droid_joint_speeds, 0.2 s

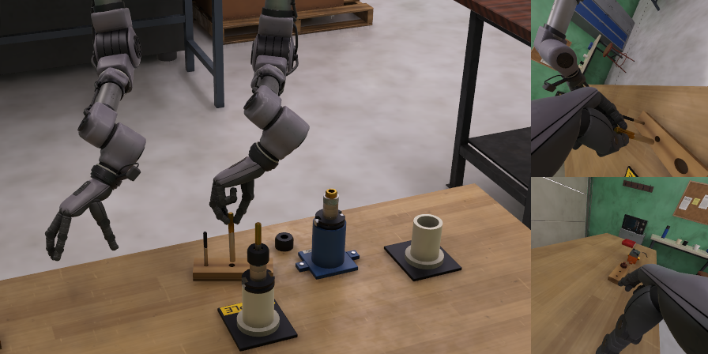R joints 10 -11 76 133 53 -97, 562 -152 125, 36 9 -93, 49 -86 10, 96, tips 15 -12 123, 26 105 124, 5 106 125, -16 106 122, -40 102 103. L joints 6 -5 91 35 -85 -102, 449 130 142, 30 -5 -95, 12 99 -1, 4, tips 15 -36 124, 21 -57 125, 5 -54 125, -12 -42 56, -28 -39 51. Torso joints 743. Camera 2002 294 1112, -87 -5 -49, -6 100 0

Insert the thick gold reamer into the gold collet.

[0.00, 0.00, 0.00, 0.00, 0.00, 0.00, 0.00, 0.000, 0.000, 0.000, 0.000, 0.000, 0.000, 0.000, 0.000, 0.000, 0.000, 0.000, 0.000, 0.000, 0.000, 0.000, -0.18, 0.10, 0.79, -0.02, -0.27, 0.68, 1.00, -0.001, -0.007, 0.000, -0.005, 0.005, 0.000, 0.000, 0.005, -0.004, 0.000, 0.000, 0.000, 0.000, 0.000, 0.000, 0.000]
